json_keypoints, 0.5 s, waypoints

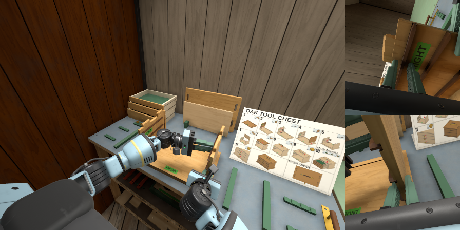R 533 114 103, 90 5 -43, 4 -100 -3, 12. L 592 137 191, 29 -96 -3, 0 3 -100, 20. Base. Head 31 29. Camera 127 47 600, 75 45 -49, 52 -86 0
{"right": {"points": [424.6, 107.6, 154.3, 532.3, 130.0, 103.7, 533.6, 98.2, 102.6]}, "left": {"points": [556.4, 251.9, 194.5, 591.8, 137.9, 171.0, 591.7, 136.6, 211.0]}, "base": [0.0, 0.0, 0.000], "head": [0.543, 0.511]}

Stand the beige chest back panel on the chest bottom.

{"right": {"points": [412.5, 106.6, 159.6, 519.7, 141.2, 109.6, 522.4, 85.4, 108.0]}, "left": {"points": [484.1, 289.6, 200.2, 537.2, 181.3, 185.1, 537.4, 183.2, 225.1]}, "head": [0.540, 0.512]}
